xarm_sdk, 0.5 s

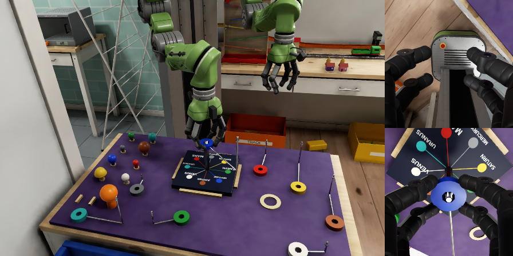R 439 -238 912, 0 0 -100, -1 100 0, 22, tips 19 -19 146, 18 18 145, -18 19 146, -18 -19 146. L 379 84 987, 0 0 -100, 0 -100 0, 38, tips 18 27 147, 18 -27 147, -18 -27 147, -18 27 147. Base. Camera 1082 -593 1408, -77 37 -52, 47 88 -6
right.set_servo_cartesian([439.0, -238.0, 912.0, 179.8, 0.0, -179.7])
right.set_gripper_position(146)
right.move_thumb(19.0, -19.2, 145.8)
right.move_index(18.4, 18.5, 145.5)
right.move_middle(-18.4, 18.8, 145.6)
right.move_ring(-18.4, -19.4, 145.7)
left.set_servo_cartesian([379.3, 84.1, 987.5, -179.9, 0.1, 0.0])
left.set_gripper_position(259)
left.move_thumb(18.4, 27.2, 146.7)
left.move_index(18.4, -27.3, 146.7)
left.move_middle(-18.4, -27.3, 146.7)
left.move_ring(-18.4, 27.3, 146.7)
base.move(0.0, 0.0, 0.0)

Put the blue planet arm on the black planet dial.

right.set_servo_cartesian([438.8, -237.7, 837.7, 179.8, 0.2, -179.6])
right.set_gripper_position(47)
right.move_thumb(18.7, -13.6, 144.0)
right.move_index(18.4, 9.3, 142.5)
right.move_middle(-18.4, 8.2, 141.9)
right.move_ring(-18.4, -8.5, 142.0)
left.set_servo_cartesian([379.1, 84.2, 987.5, -180.0, 0.0, 0.0])
left.set_gripper_position(265)
left.move_thumb(18.4, 27.1, 146.8)
left.move_index(18.4, -27.6, 146.8)
left.move_middle(-18.4, -27.6, 146.8)
left.move_ring(-18.4, 27.6, 146.8)
base.move(0.0, 0.3, 0.0)
